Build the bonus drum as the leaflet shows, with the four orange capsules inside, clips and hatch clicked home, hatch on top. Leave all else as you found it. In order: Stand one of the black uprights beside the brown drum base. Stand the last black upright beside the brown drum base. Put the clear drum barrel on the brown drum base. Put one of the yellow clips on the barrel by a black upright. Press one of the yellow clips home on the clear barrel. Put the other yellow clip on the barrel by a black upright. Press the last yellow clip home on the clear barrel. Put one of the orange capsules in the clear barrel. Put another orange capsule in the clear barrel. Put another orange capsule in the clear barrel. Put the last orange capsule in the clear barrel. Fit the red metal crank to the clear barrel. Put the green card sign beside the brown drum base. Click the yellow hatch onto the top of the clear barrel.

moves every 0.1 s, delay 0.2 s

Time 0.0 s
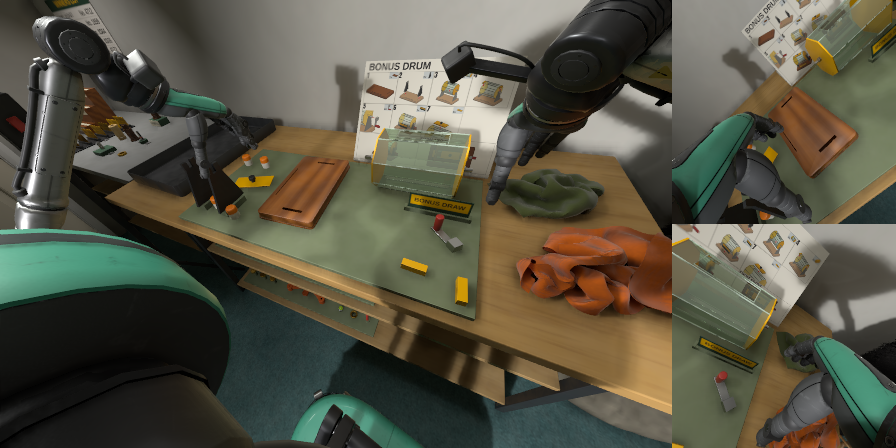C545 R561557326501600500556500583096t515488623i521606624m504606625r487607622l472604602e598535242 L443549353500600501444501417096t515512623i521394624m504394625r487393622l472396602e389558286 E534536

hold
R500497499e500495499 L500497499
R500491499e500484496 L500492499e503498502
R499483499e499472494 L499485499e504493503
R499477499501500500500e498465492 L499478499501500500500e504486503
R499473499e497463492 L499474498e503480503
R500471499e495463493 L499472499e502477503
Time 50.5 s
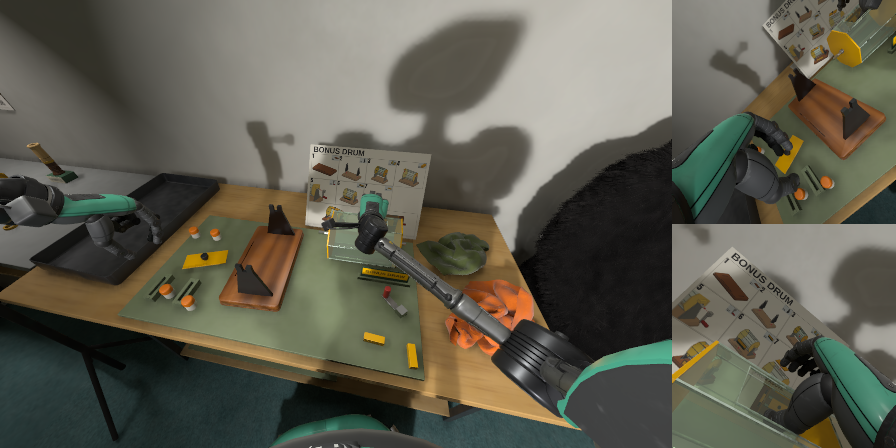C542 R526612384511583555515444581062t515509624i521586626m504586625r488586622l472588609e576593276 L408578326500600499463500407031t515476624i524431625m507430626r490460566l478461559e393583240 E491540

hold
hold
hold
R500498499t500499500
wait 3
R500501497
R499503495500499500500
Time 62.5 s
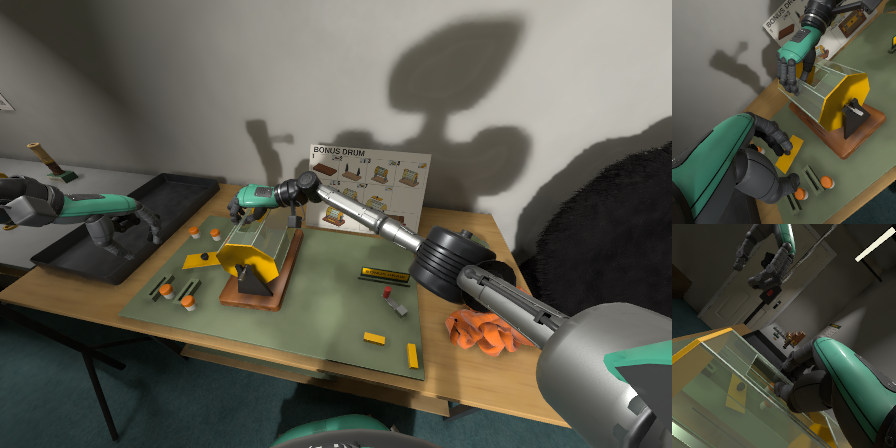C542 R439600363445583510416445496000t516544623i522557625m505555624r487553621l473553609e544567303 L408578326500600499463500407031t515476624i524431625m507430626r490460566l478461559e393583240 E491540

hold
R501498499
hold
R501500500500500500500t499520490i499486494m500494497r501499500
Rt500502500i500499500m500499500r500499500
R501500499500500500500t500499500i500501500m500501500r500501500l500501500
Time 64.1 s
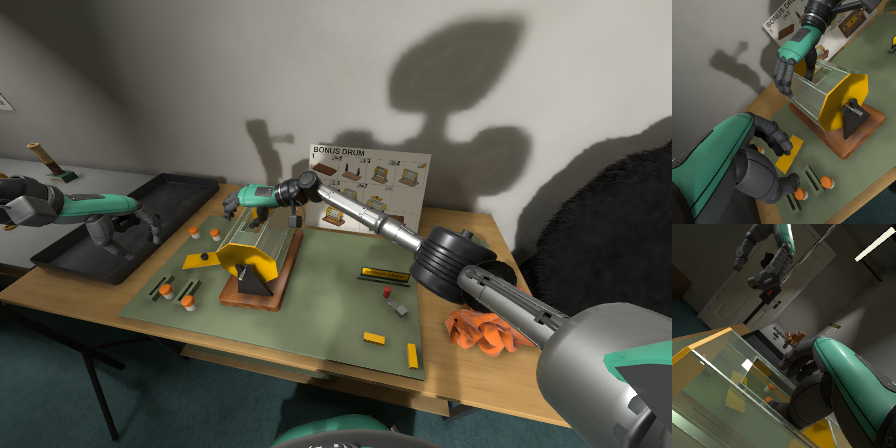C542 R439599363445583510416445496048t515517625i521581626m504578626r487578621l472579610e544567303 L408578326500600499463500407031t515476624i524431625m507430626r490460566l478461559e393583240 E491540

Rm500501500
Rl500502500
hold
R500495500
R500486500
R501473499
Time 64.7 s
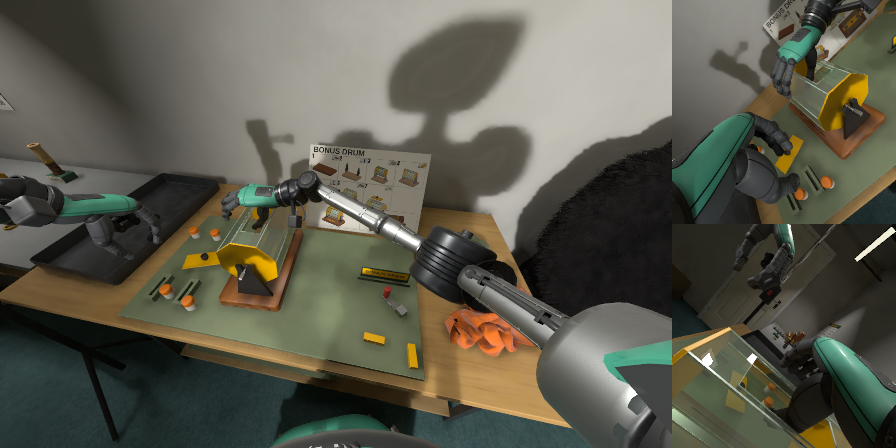C542 R439599363445583510416445496057t515511625i521583625m504583625r487583621l472586609e544567303 L408578326500600499463500407031t515476624i524431625m507430626r490460566l478461559e393583240 E491540

R503460499500501499500
R513457499499503498500
R529465497498506496500e541481509
R544480494497509494500
R552491493497511493500
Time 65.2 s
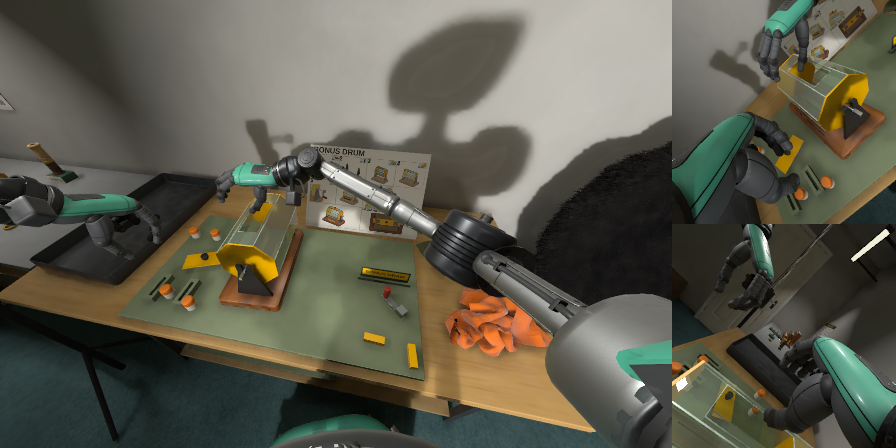C542 R443583363447584511415447499057t515510625i521583625m504583625r487583621l472586609e550562306 L408578326500600499463500407031t515476624i524431625m507430626r490460566l478461559e393583240 E491540

R554497492496512493500
R553498493496512492500
R553499493496512492500
R553498493497511492500e545482485
R553499493496511493500
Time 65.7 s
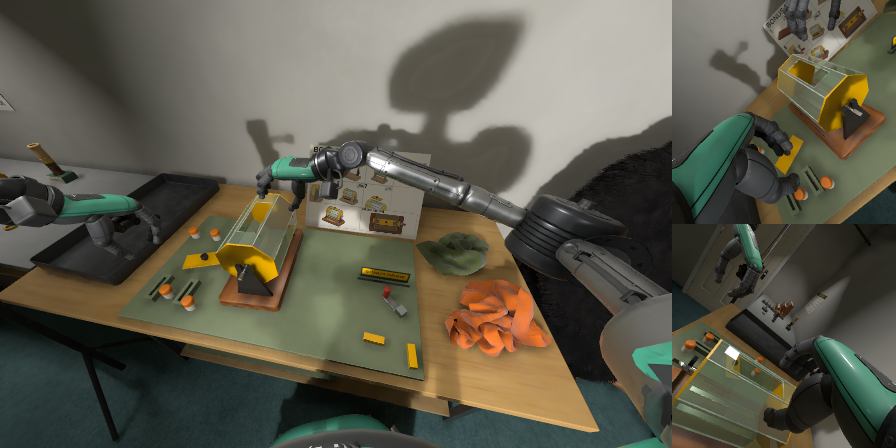C542 R470579359461591516411458520057t515510625i521583625m504583625r487583621l473586609e578554305 L408578326500600499463500407031t515476624i524431625m507430626r490460566l478461559e393583240 E491540

R554498494496512493500
R554498494496512492500
R554498494495512492500
R553499495494512493500
R554499495494512494500
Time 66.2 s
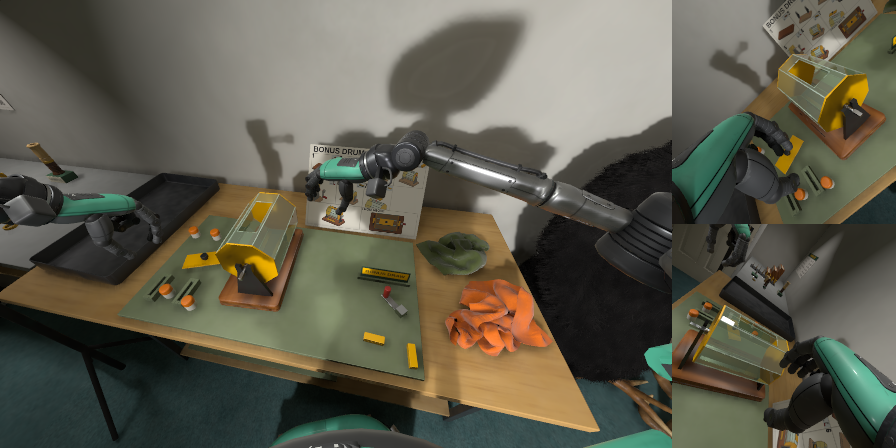C542 R498578355476596517414471541057t515510625i521583625m504583625r487583621l473586609e600546294 L408578326500600499463500407031t515476624i524431625m507430626r490460566l478461559e393583240 E491540

R554499495494511494500
R554498495494512494500e524485471
R554498495494512494500
R554498494493512495500
R553499494493511495500
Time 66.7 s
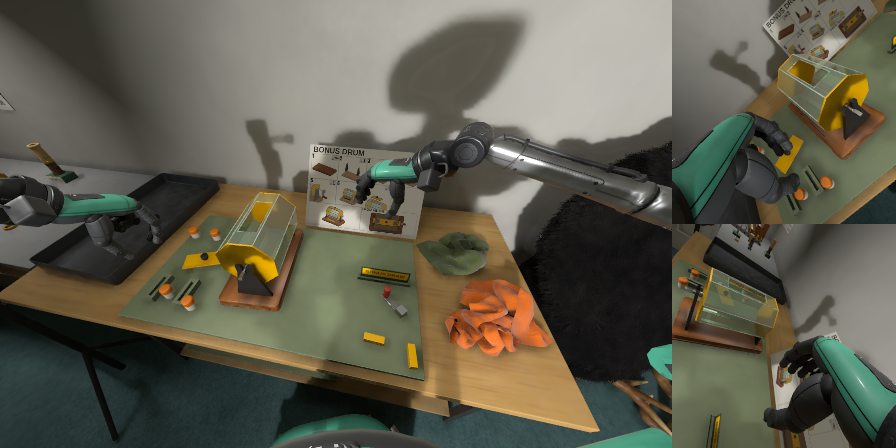C542 R527578352489599511423485562057t515510625i521583625m504583625r487583621l473586609e614541279 L408578326500600499463500407031t515476624i524431625m507430626r490460566l478461559e393583240 E491540

R551499495494511495500
R544499496495510495500
R532499497496507496500
R520499499497504497500
R509500500
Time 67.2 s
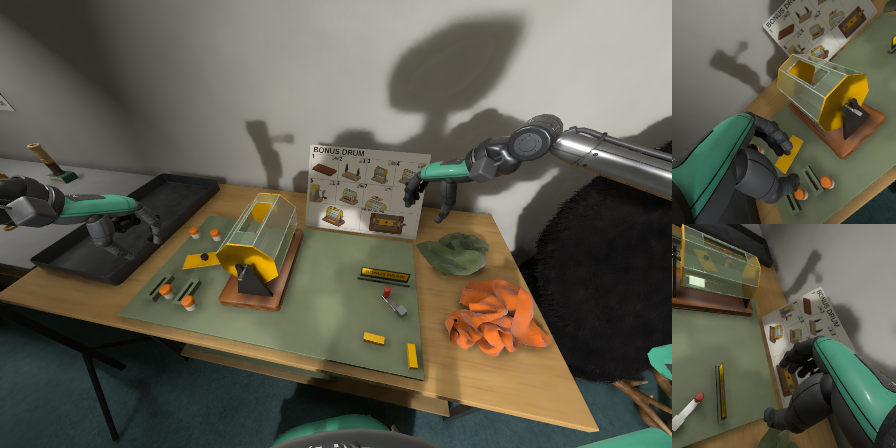C542 R551578348497600502435497576057t515510625i521583625m504583625r487583621l473586609e622535265 L408579326500600499463500407031t515476624i524431625m507430626r490460566l478461559e393583240 E491540

hold
hold
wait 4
B500501498
B498504492
R499499500 B496509483
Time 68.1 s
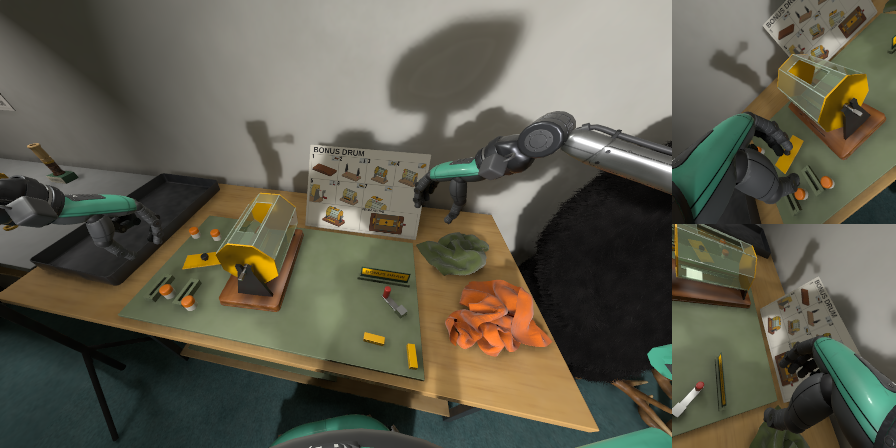C542 R557578348500600500438500578057t515510625i521583625m504583625r487583621l473586609e623535263 L408579326500600499463500407031t515476624i524431625m507430626r490460566l478461559e393583240 E491540

B494514473
B493519464
R498499499 B491523455
B489527446
B488531438
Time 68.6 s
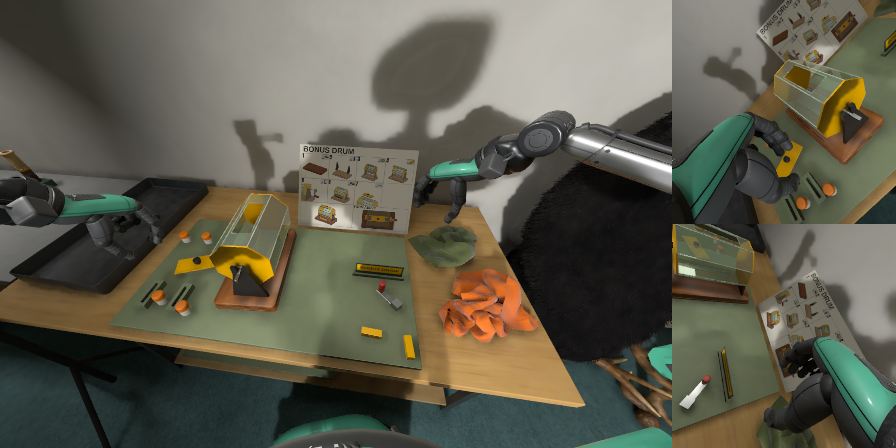C542 R556578348500600500438500578057t515510625i521583625m504583625r487583621l473586609e622535263 L408578326500600499463500407031t515476624i524431625m507430626r490460566l478461559e392583240 E491540

B487535432
B487538427
B486540422
B485542418
B485543416
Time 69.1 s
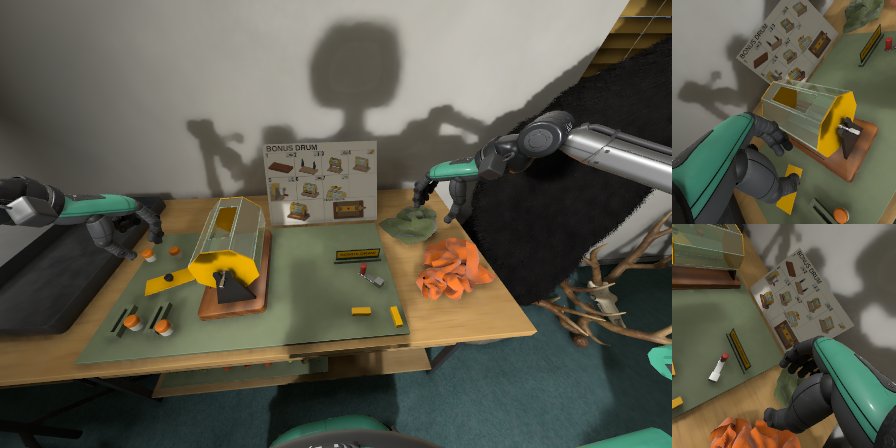C542 R556578348500600500438500578057t515510625i521583625m504583625r487583621l473586609e622535263 L408578326500600499463500407031t515476624i524431625m507430626r490460566l478461559e392583240 E491540

B485544416
B485544416
B484543417
B485541419
B486539423
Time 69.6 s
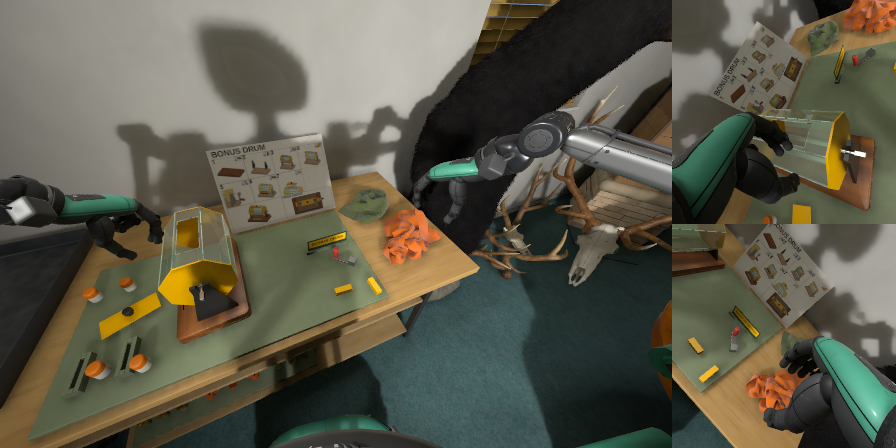C542 R556578348500600500438500578057t515510625i521583625m504583625r487583621l473586609e622535263 L408578326500600499463500407031t515476624i524431625m507430626r490460566l478461559e392583240 E491540

B487537428
B488534434
B489530441
B490526449
B491522457
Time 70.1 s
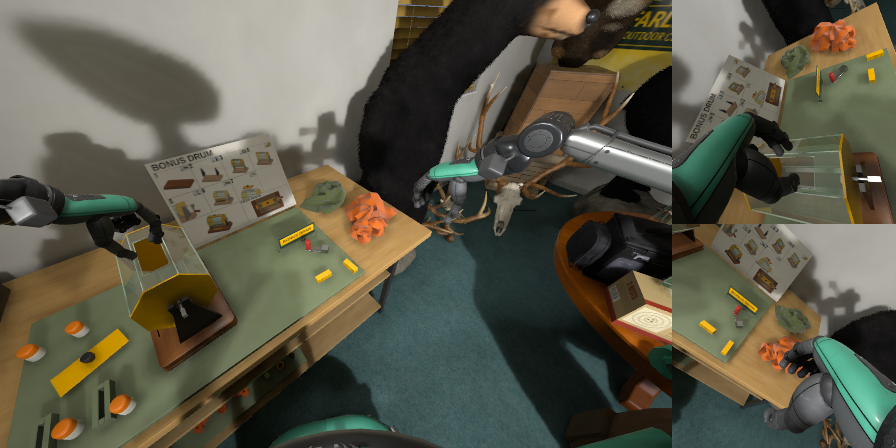C542 R556578348500600500438500578057t515510625i521583625m504583625r487583621l473586609e623535263 L408579326500600499463500407031t515476624i524431625m507430626r490460566l478461559e393583240 E491540

B493517466
B495512475
B497507485
hold
hold
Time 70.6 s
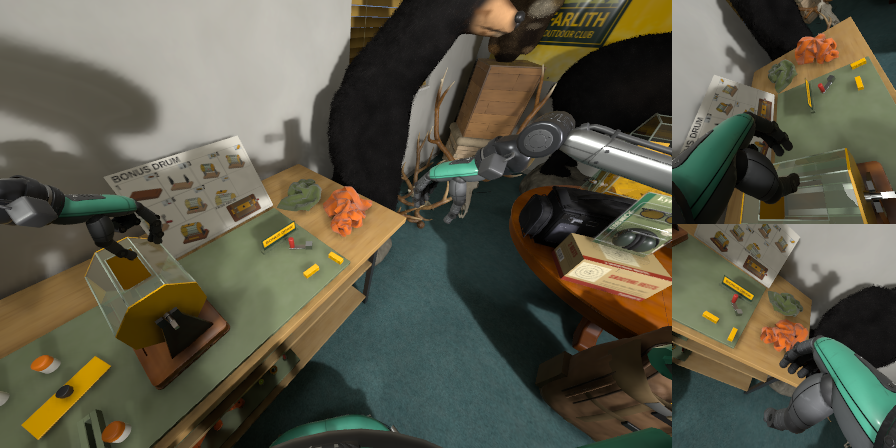C542 R556577348500600500438500578057t515510625i521583625m504583625r487583621l473586609e623535262 L408579326500600500463500407031t515476624i524431625m507430626r490460566l478461559e393583241 E491540

hold
hold
hold
hold
Lt500502501i499497501m499502499
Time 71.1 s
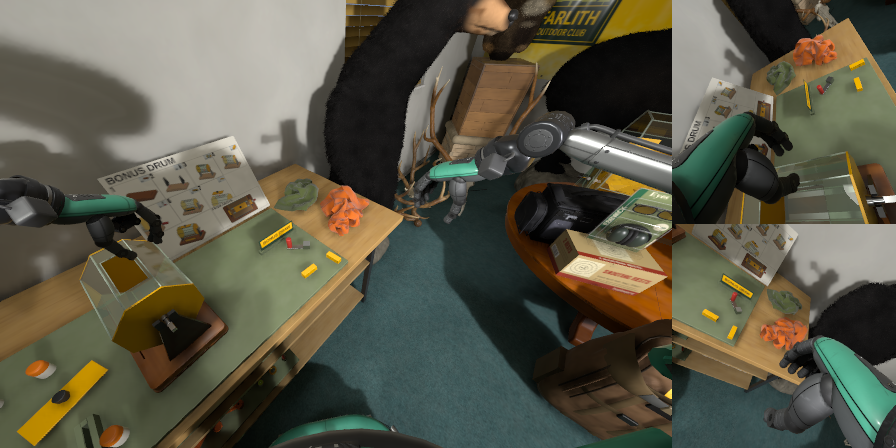C542 R556578348500600500438500578057t515510625i521583625m504583625r487583621l473586609e622535263 L408579326500600499463500407031t515476624i524431625m507430626r490460566l478461559e392583240 E491540

Lt500511502i498487502m498513491
Lt500523501i496474501m498522475
Lt500530499i495470498m500523458
Lt500526497i496477496m499512464
Li497488497m501504476
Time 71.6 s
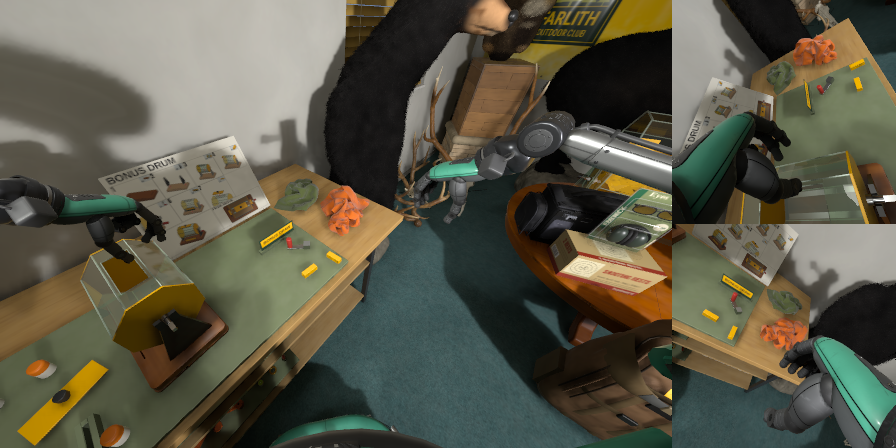C542 R556578348500600500438500578057t515510625i521583625m504583625r487583621l473586609e623535263 L408579326500600499463500407041t515487626i522417628m506444615r490460566l478461559e393583240 E491540

Li496496498m502502493
Lm501500495
hold
hold
hold
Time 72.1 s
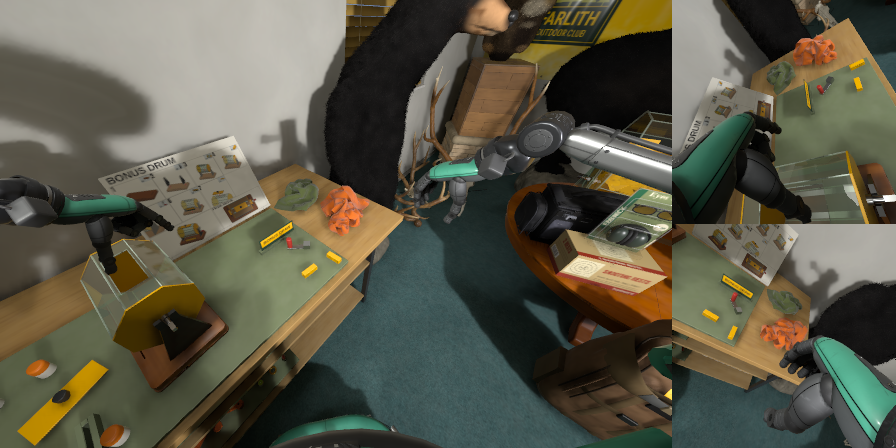C542 R556578348500600500437500578057t515510625i521583625m504583625r487583621l473586609e623535263 L408579326500600499463500407071t515512623i516395624m506458577r490460566l478461559e393583240 E491540

L508504504500497499500t501495501i500504501
L518510509500493499500t501489501i500514502
L530516514501488498500t500484501i500517502
L538521518501485497500i500508501
L544524521501483497500i500505500
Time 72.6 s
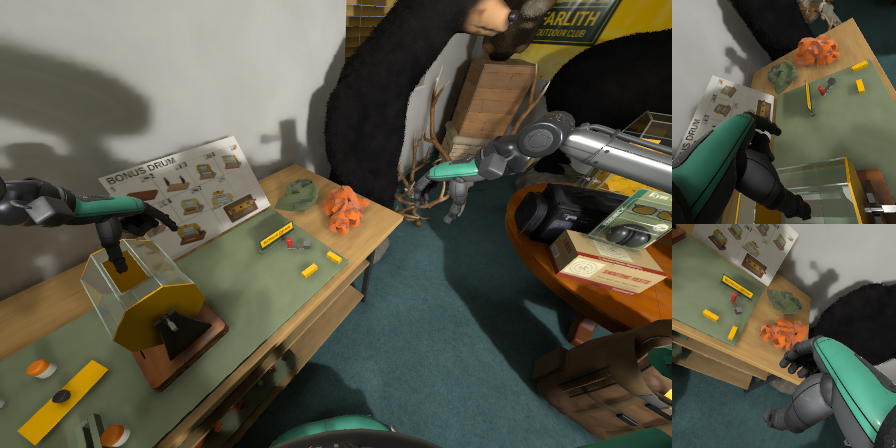C542 R556578348500600500438500578057t515510625i521583625m504583625r487583621l473586609e623535263 L411580328501600500467500406064t515507624i515400625m506456574r490460566l478461559e394584240 E491540

L545525522501482497500t500495500i500505500
L546525521502482497500t501487500i501515500m500500498r500500498l500500498
L546525521502482497500t500499500i499500500m500500501r500501500l500500501
L546525521502482497500t500503500i500496500m500500501r500500501
L546525521502482497500m500500501r500500501l501500501
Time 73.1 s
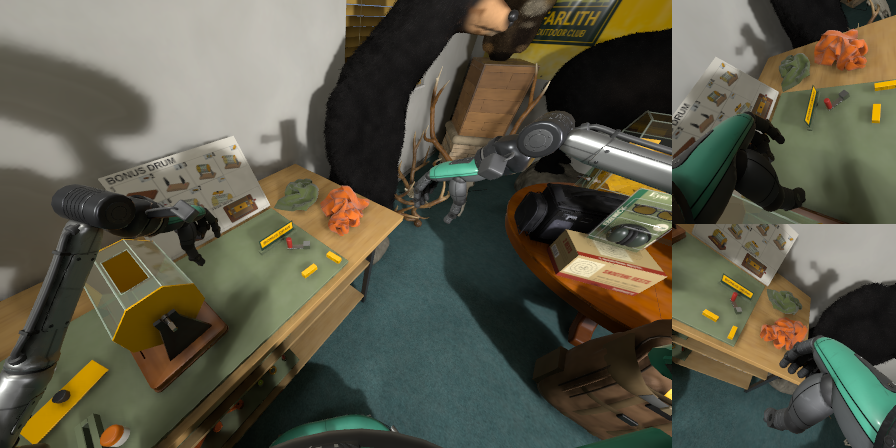C542 R556578348500600500438500578057t515510625i521583625m504583625r487583621l473586609e623535263 L433592338508600503497503400041t515492624i515416626m506456574r490460566l478461559e406592245 E491540

L546525521502482497500
L546524521502481496500i500499500
L545524521502481496500e530501518
L545524521501482497500e518493524
L544524521502482497500e514487529
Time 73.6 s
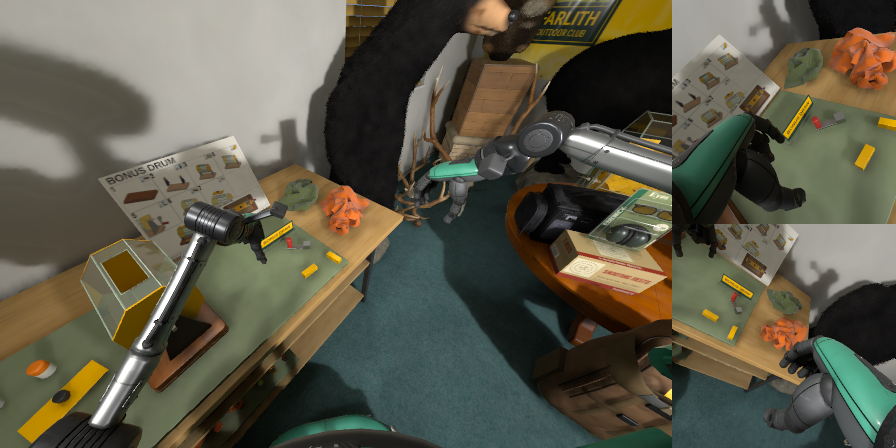C542 R556578348500600500438500578057t515510625i521583625m504583625r487583621l473586609e623535263 L458604349513599509530505405045t515495624i515412626m506456574r490460566l479461560e425598252 E491540

L544524521502481496500e519486530
L544525521502481496500e532487526
L545524520502482496500e544488523
L545523519502483496500e543482524
L541521518501484497500e537475527
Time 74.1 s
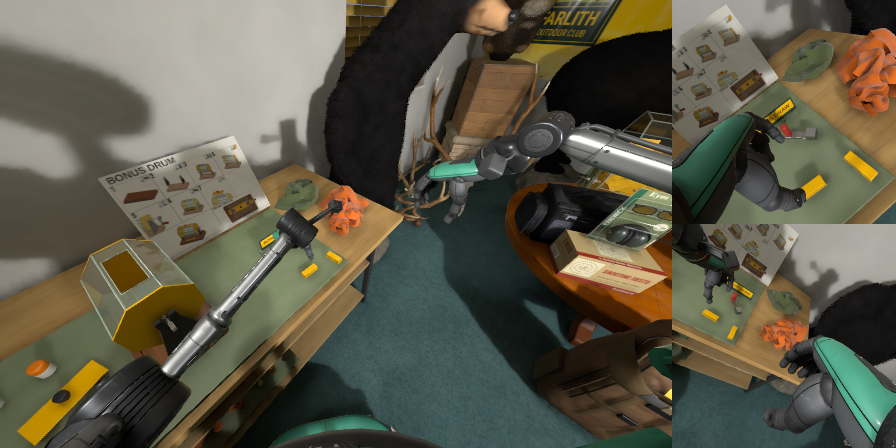C542 R556578348500600500438500578057t515510625i521583625m504583625r487583621l473586609e623535263 L482617361516597516560504420046t515495624i515412626m506456574r490460566l479461559e437592266 E491540

L531516515501487497500e530474524
L520510510501490498500e522480516
L509505505e512489508
Le504496502
L500500499500500499500
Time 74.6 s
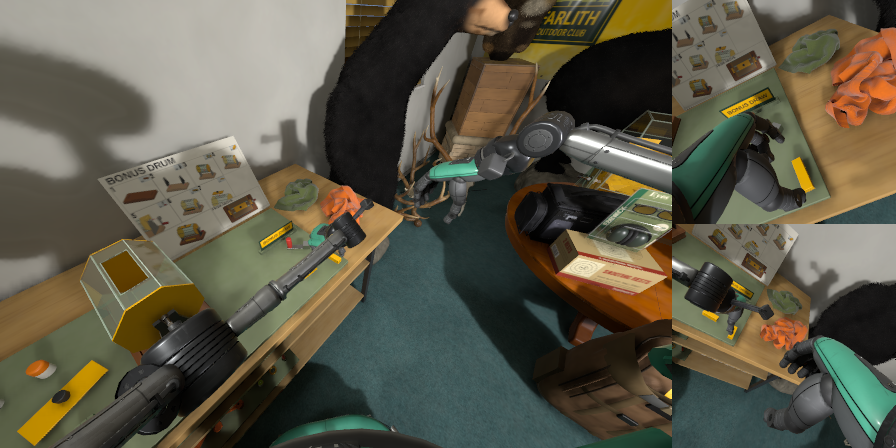C542 R556578348500600500438500578057t515510625i521583625m504583625r487583621l473586609e622535263 L500627369516596523578502437046t515495624i515412626m506456574r490460566l479461559e455581277 E491540

hold
L500501500
L501506500e498498502
L501512500e497497504
L500518500e498496503
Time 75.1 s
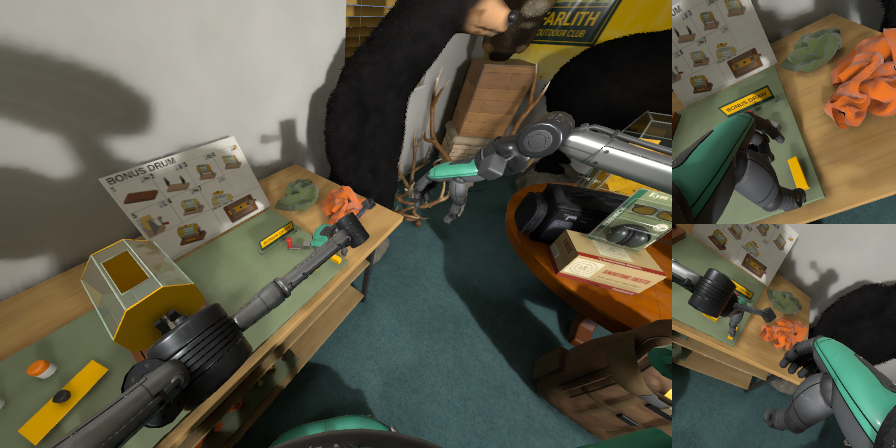C542 R556578348500600500438500578057t515510625i521583625m504583625r487583621l473586609e623535263 L501627370517596523579501438046t515495624i515412626m506456574r490460566l479461559e456580278 E491540

L501521500501501499500e500496503
L501519500e501497502
L499514500e502498501
L500507500e502499501
hold
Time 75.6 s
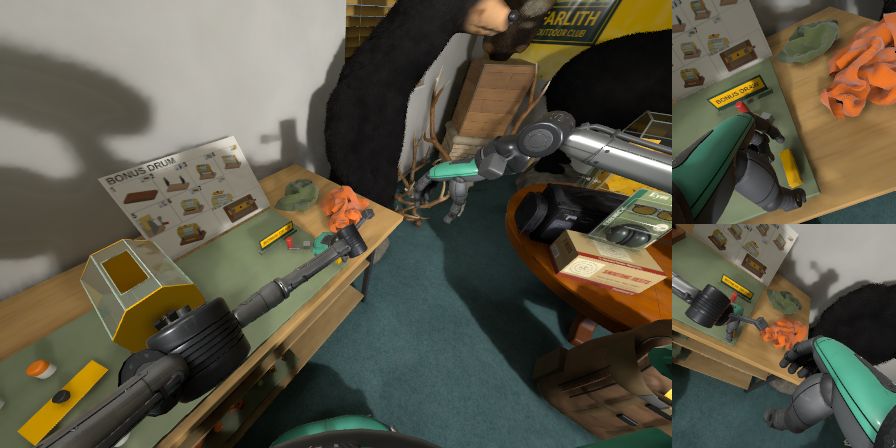C542 R556578348500600500438500578057t515510625i521583625m504583625r487583621l473586609e623535263 L502636370517596523578501438046t515495624i515412626m506456574r490460566l479461559e456578279 E491540

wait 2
Lt500497500i500502500
Lt500495500i500504500
Lt500495500
Lt500495500i500504500
Lt500496500i500504500
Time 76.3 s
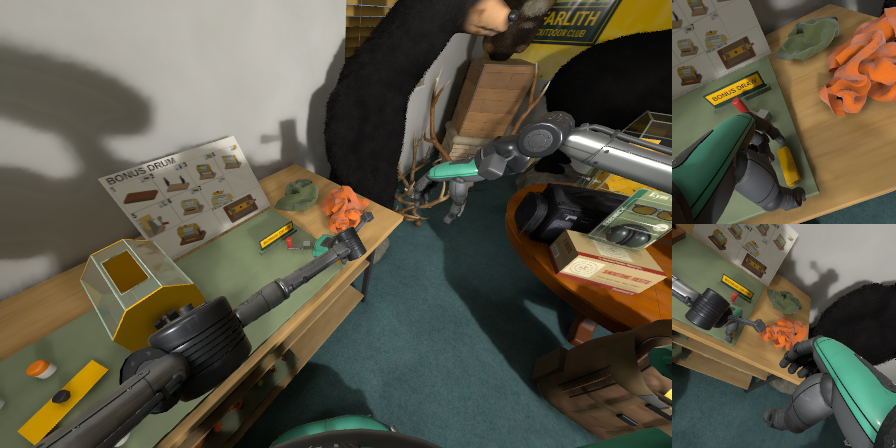C542 R556578348500600500438500578057t515510625i521583625m504583625r487583621l473586609e623535263 L502638370518596523578501437043t515493624i515414626m506456574r490460566l479461559e456578280 E491540

Lt500496500i500504500
Lt500497500i500505500
Lt500497500i500505500
Lt500497500i500505500
Lt500496500i500505500
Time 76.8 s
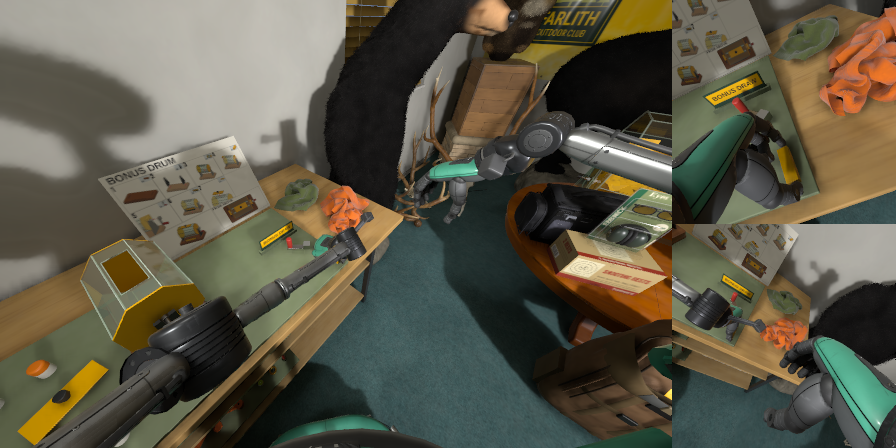C542 R556578348500600500438500578057t515510625i521583625m504583625r487583621l473586609e623535263 L502638370518596523578501437033t515486624i515420626m506456574r490460566l479461559e456578280 E491540

Lt500495500i500506499
Lt501483497i501517496m500500497r500500497l500500498
Lt502471493i503528492
Lt503468492i504529492m500500497r500500497l501500497
Lt502467491i504531491m500500497r500500497
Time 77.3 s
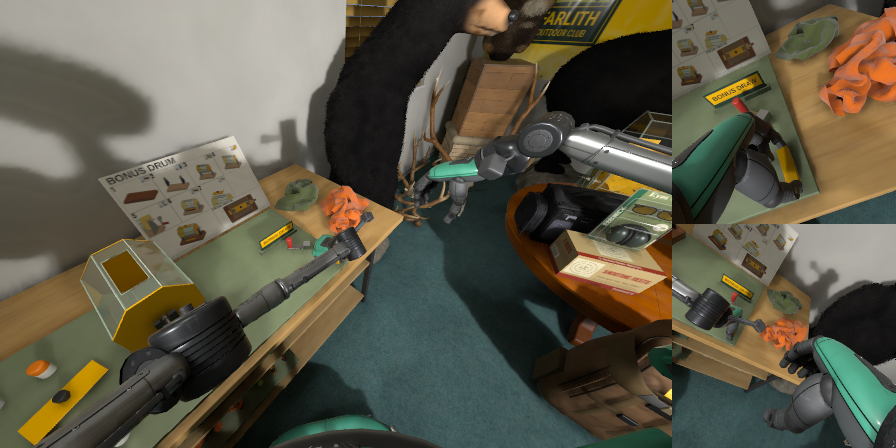C542 R556578348500600500438500578057t515510625i521583625m504583625r487583621l473586609e623535263 L502638370518596523578501437029t515484624i515425625m506456573r490460565l479461558e456578280 E491540

Lm500500497r500500497l501500498
Lm500500497r500500497l500500498
Lm500500497r500500497l500500498
hold
L500498500m500500497r500499497l500499498
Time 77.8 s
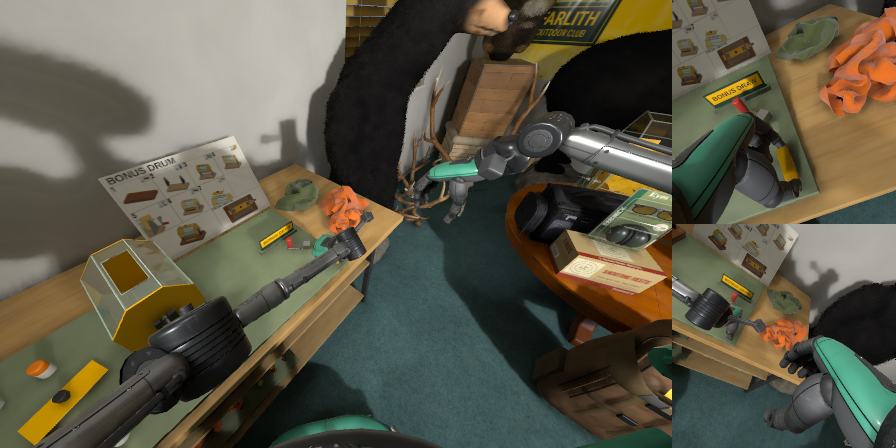C542 R556578348500600500438500578057t515510625i521583625m504583625r487583621l473586609e623535263 L502638370518596523578501437028t515483624i514425625m506456568r490460560l479461555e456578280 E491540

L499489500e493497504
L496478500500501500500m500500497l500499498e482494508
L484469498500505500500e460493509
L469466495500510500500m500499498r499499499l500499499e442496504
L456470491500514500500e431499495
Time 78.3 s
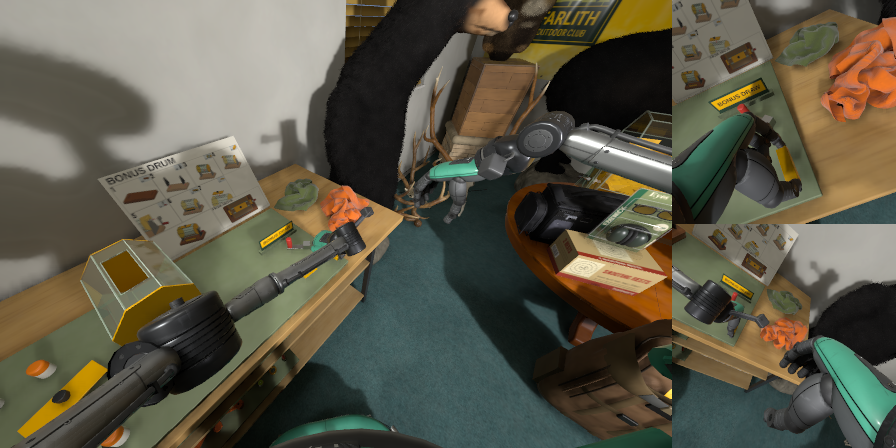C542 R556578348500600500437500578057t515510625i521583625m504583625r487583621l473586609e622535263 L501632369518596523577501436028t515483624i514425625m506456564r490459557l479459552e453577281 E491540

L449476488499517499500e431502484
L446479487499518499500r500498499
L446479487500518500500
L447479488500518500500
L447479488500518500500
